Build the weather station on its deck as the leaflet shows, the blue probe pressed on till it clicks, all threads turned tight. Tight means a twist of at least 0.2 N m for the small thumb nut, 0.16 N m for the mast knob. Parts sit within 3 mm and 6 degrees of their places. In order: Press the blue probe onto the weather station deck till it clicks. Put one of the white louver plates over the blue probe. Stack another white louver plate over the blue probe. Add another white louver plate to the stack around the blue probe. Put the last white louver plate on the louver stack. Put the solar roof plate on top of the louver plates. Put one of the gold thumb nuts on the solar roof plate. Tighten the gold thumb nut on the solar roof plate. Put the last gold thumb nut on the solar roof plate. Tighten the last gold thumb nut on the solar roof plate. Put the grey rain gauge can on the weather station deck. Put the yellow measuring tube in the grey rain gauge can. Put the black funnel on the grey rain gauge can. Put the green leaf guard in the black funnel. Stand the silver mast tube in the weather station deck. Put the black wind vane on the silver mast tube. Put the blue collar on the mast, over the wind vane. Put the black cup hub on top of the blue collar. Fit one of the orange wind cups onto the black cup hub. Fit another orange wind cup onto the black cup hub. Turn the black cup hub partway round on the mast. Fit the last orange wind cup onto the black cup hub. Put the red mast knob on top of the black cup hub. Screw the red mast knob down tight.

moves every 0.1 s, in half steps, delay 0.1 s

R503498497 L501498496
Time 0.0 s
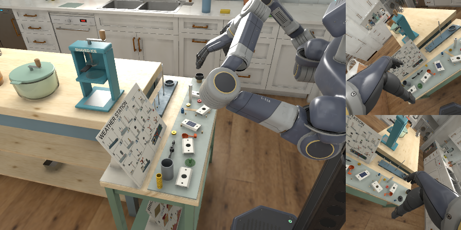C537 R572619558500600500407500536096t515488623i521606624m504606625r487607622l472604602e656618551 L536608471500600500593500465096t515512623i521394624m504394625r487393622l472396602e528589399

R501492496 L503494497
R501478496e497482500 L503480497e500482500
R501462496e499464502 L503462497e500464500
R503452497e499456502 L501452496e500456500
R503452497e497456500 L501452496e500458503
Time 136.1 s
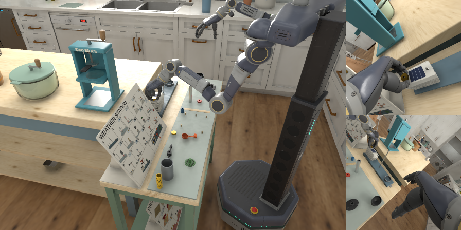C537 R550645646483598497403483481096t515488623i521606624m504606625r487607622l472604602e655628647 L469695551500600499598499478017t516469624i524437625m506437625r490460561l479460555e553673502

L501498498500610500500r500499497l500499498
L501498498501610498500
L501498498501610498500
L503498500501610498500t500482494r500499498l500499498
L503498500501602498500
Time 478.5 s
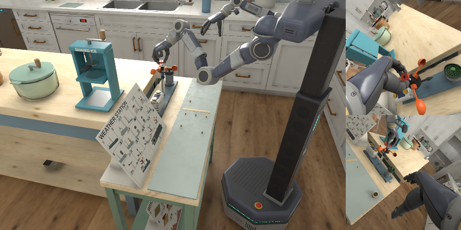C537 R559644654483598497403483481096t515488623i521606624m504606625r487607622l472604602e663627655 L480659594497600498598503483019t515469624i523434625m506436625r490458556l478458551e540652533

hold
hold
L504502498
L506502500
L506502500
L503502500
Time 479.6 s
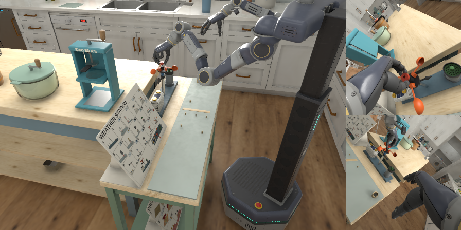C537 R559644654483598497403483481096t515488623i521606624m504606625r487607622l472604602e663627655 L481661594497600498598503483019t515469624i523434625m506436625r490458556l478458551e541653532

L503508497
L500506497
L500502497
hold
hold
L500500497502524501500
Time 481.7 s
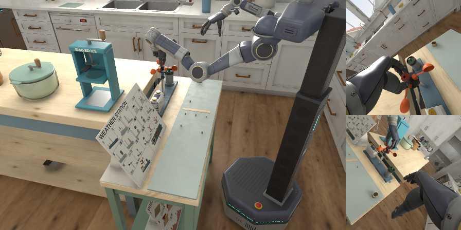C537 R559644654483598497403483481096t515488623i521606624m504606625r487607622l472604602e663627655 L480662594499600504483504402019t515469624i524435625m506436625r490457556l478458551e529641524

L499498502493490499500t500501500i500499500m500499500
L500498500497476500500t500502500i500498500m500497500
L501498498500444500500t500503500i500496500m500496500
L504498495500412500500t500503500i500496500m500496500
L505498497500398500500
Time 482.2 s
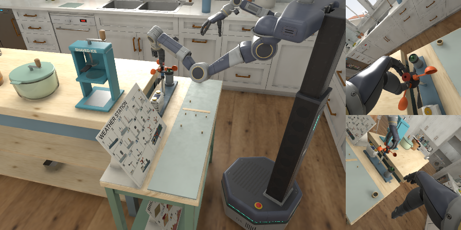C537 R559644654483599497403483481096t515488623i521606624m504606625r487607622l472604602e663627655 L480662594500600500505500400025t515473624i525432625m506434624r490457556l478458551e531644523

L507498498500396500500t500502500m500498500r500501502l500501501
L507498501500398500500t500502500i499500500r500503503l501503503
L504500501500398500500m500499501r500502506l500501504
L502500501500396500500m500499501r500501504l500501503
L503500500500396500500t500501500l501501506e501480554
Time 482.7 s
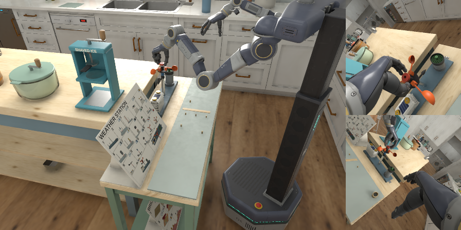C537 R559644654483599497403483481096t515488623i521606624m504606625r487607622l472604602e663627655 L480662594500600500585500447031t515476624i524429625m506430625r490460559l478460553e539654525

L504498501497396500500r500500502
L503498500497396500500r500500502
L504500501498396499500r500500502
L504500501500402500500r500500502
L504498498499440502500r500500502
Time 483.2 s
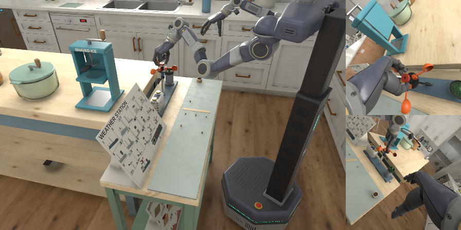C537 R559644654483598497403483481096t515488623i521606624m504606625r487607622l472604602e663627655 L481662594500600500591500541032t515476624i524429625m506430625r490460564l479461559e540645543

L503498497499480502500r500500502
hold
hold
Lt500497501i500504500m500504500
L501500498501502498500t500491501i500510500m500505500
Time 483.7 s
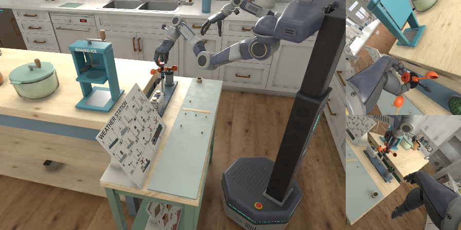C537 R559644654483598497403483481096t515488623i521606624m504606625r487607622l472604602e663627655 L481662594499600499577501564032t515476624i524429625m506430625r490460566l479461559e541640549

L501498498501510498500i500505500m500505500
L503498497500522500500t500495500i500505500m500505500
L501500496500554500500i500502500m500503500
L500500494500586500500t500491497i499507498m500503498r500500499e492548433
L500500494500600500500t501483494i498510497m500506497r500500497l500500498
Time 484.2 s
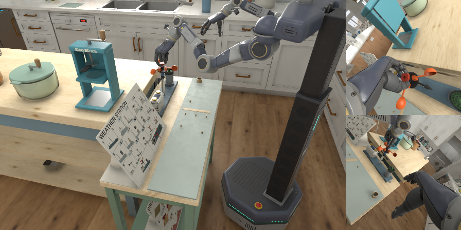C537 R559644654483598497403483481096t515488623i521606624m504606625r487607622l472604602e663627655 L481662594500600500589500546021t515471625i524435626m506435626r490460566l479461559e541645544

L501500496500602500500t501477492i498512496m500508496l501500497
L500498497500604500500r500500497
L498498496501604498500t501479493r500500497l501499497
L498498496501604498500r500500497
L497498497502604501500r500500497l500500498e476484463
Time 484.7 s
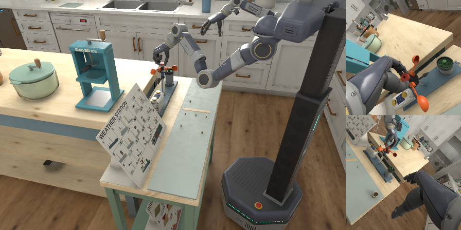C537 R559644654483598497403483481096t515488623i521606624m504606625r487607622l472604602e663627655 L481663594500600499588500453019t515470624i524435626m506437625r490460562l479461556e539654527

L497498497503602500500r500499497l500500498
L497498497501602498500
L498498499501604498500
L497498500501598498500r500499498l500499498
L500496500501560498500
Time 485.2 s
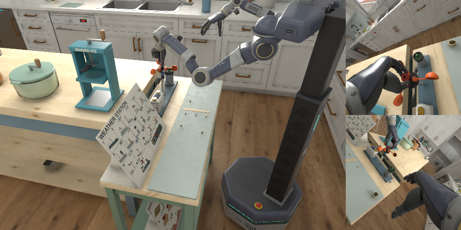C537 R559644654483598497403483481096t515488623i521606624m504606625r487607622l472604602e663627655 L480663594500600500511500401019t515470624i524435626m506437624r490459558l479461553e531645522

hold
L501496498500504500500m499506498r499499499l500499499
hold
hold
L498498499500498500500t500484495i498509497m500505498
